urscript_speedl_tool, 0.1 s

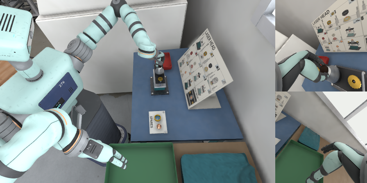R -134 450 82, 0 100 0, 91 0 -41, 81, tips 13 -10 103, 18 89 104, 3 90 105. L 63 599 598, 0 100 -1, -60 0 -80, 21, tips 12 -22 105, 18 -55 105, 3 -55 105. Base. Camera 801, -9 82 57, 99 11 0

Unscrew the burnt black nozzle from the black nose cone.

speedl(in_tool([0.000, 0.000, 0.000, 0.00, 0.00, 0.00]), a=5) # right
rq_move(0) # right
set_thumb([0.000, 0.000, 0.000]) # right
set_index([0.000, 0.000, 0.000]) # right
set_middle([0.000, 0.000, 0.000]) # right
speedl(in_tool([0.000, 0.000, 0.000, -0.02, -0.04, -2.08]), a=5) # left
rq_move(236) # left
set_thumb([0.000, 0.000, 0.000]) # left
set_index([0.000, 0.000, 0.000]) # left
set_middle([0.000, 0.000, 0.000]) # left
set_base([0.000, 0.000, 0.00])
